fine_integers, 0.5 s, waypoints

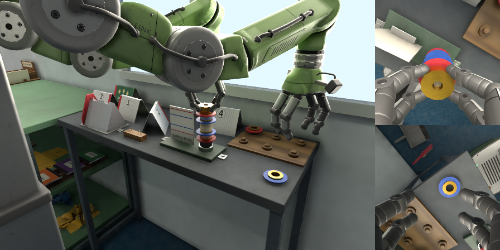R 431 -331 135, 0 0 -100, -85 52 0, 58, tips 19 -37 147, 18 37 147, -18 37 147, -18 -37 147. L 414 -70 148, 0 0 -100, 51 -86 0, 20, tips 19 18 146, 18 -18 146, -18 -19 145, -18 19 145. Base. Camera -160 -495 384, 70 61 -38, 65 -76 -3
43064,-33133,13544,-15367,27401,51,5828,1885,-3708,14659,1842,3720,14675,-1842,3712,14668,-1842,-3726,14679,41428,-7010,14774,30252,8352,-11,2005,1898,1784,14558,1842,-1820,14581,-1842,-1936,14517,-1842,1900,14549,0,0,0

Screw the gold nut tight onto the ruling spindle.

43057,-33139,13534,-15370,27405,41,5824,1884,-3725,14660,1842,3714,14679,-1842,3745,14671,-1842,-3760,14682,41430,-7039,14857,31406,1045,-45,2569,1910,2156,14507,1842,-2139,14565,-1842,-2227,14495,-1842,2189,14519,11,-5,-1
